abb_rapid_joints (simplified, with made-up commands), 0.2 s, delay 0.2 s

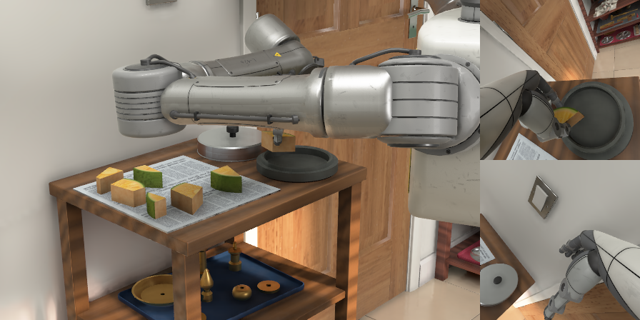R joints 73 85 -32 93 -95 92 -154, 584 -381 329, 0 0 -100, 100 0 0, 104, tips 9 -10 133, 25 112 135, 7 113 135, -11 113 131. L joints 84 21 -74 119 57 -66 50, 453 -203 74, 1 1 -100, -36 93 1, 19, tips 14 -24 134, 16 -70 136, 7 -48 69, -11 -46 62. Torso joints 547. Camera -114 1210 546, 40 -86 -33, -91 -42 -1
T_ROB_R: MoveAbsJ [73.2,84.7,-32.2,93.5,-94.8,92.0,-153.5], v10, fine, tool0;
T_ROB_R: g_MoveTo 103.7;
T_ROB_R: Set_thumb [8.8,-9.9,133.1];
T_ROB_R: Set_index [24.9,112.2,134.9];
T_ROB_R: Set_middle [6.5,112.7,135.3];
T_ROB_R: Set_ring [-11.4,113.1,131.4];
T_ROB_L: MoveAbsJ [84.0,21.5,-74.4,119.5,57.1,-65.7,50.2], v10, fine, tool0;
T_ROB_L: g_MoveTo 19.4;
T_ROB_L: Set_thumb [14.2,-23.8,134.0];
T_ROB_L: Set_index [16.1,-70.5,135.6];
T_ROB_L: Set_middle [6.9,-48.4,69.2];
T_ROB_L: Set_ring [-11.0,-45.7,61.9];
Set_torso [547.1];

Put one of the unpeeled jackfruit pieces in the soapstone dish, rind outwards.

T_ROB_R: MoveAbsJ [73.3,84.6,-32.2,93.5,-94.9,92.1,-153.4], v10, fine, tool0;
T_ROB_L: MoveAbsJ [87.3,16.0,-73.9,114.7,74.7,-55.0,19.9], v200, fine, tool0;
T_ROB_L: g_MoveTo 4.5;
T_ROB_L: Set_thumb [14.1,-32.7,132.2];
T_ROB_L: Set_index [16.9,-62.2,133.7];
T_ROB_L: Set_middle [6.9,-48.4,69.1];
T_ROB_L: Set_ring [-11.0,-45.4,61.5];
